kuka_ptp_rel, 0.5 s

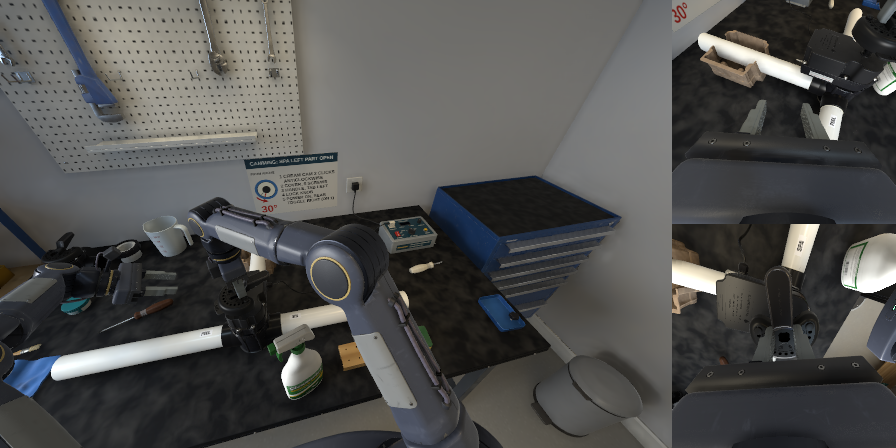R joints -42 57 0 54 -14 83 -64, 488 139 244, -1 1 -100, -94 -34 0, 26. L joints 37 48 12 55 28 80 71, 598 353 189, 27 -78 -57, -95 -32 0, 50. Torso joints 577. Base. Camera 59 -17 745, 77 -18 -61, -23 -97 0

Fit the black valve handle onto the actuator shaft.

R: PTP_REL {A1 -0.10, A2 0.28, A3 -0.18, A4 -0.05, A5 -0.26, A6 -0.15, A7 0.23}
R: GRIP(0.3)
L: PTP_REL {A1 -0.02, A2 0.05, A3 -0.01, A4 -0.07, A5 -0.01, A6 0.01, A7 0.02}
